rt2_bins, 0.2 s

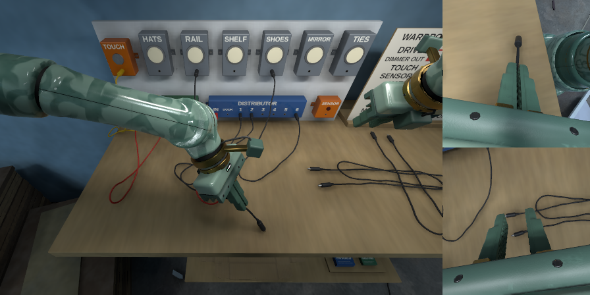R 502 -314 204, 52 1 -85, 0 -100 -1, 24. L 376 -42 81, -21 -44 -87, -90 43 0, 2. Base. Head 0 45. Camera 158 0 469, 71 0 -71, 0 -100 0

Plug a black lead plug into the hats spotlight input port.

0 128 128 128 128 128 128 199 138 133 112 128 128 128 255 128 128 128 128 128
